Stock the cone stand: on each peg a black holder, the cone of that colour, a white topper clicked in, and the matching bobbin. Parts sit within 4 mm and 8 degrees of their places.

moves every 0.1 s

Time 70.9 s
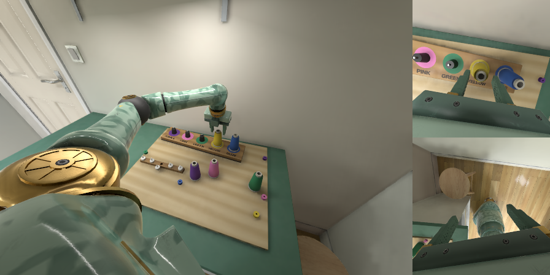C539 R609582220499600500502500400110e607537148 L512605392508597524593501462049e443552349 E548539

L515475474497500501500
L523488462496500502500
L526496456495500502500
L527498454495500502500
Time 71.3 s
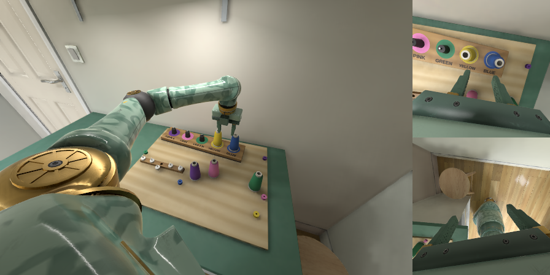C539 R609582220500600500502500400110e607537148 L520598380506598519593501462049e448550350 E548539

L526499454495500502500
L526500455494500502500
L526502454494500502500
L526503454495500502500
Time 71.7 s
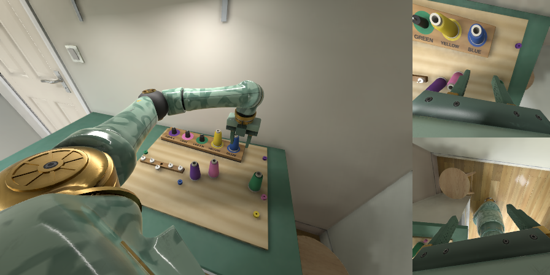C539 R609582220500600500502500400110e607537148 L533598358503599510593501462049e459549351 E548539

L526504455495500501500
L526507456495500501500
L524513459495500501500
L520518466495500501500
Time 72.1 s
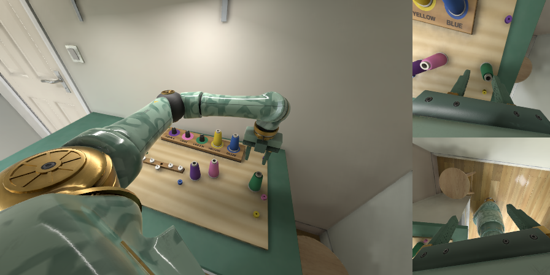C539 R609582220500600500502500400110e607537148 L544602339501600503593500463049e473550349 E548539

L511519480
L503515493
L499508499
hold
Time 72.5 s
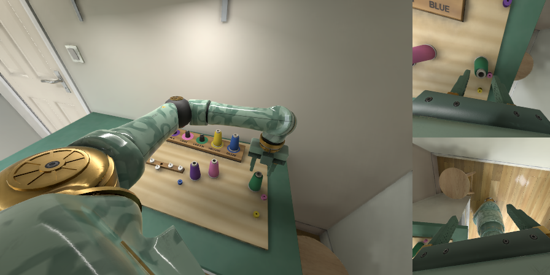C539 R609582220500600500502500400110e607537148 L547608334500600501593500463049e476553348 E548539

hold
L500500500
L500500500
hold
L500500500500500500494
